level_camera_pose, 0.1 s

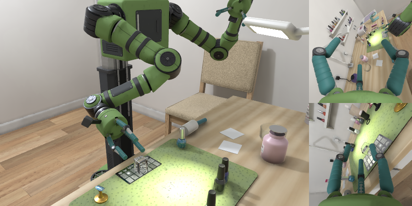R -61 372 592, 59 20 -78, -75 49 -44, 53. L 276 41 941, -42 16 -89, -87 20 45, 102. Camera 433, 0 38 93, 100 1 0
R485593398559520422425549456053 L569510485458516411413520545102

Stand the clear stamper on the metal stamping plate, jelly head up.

R487597395559521422425549456053
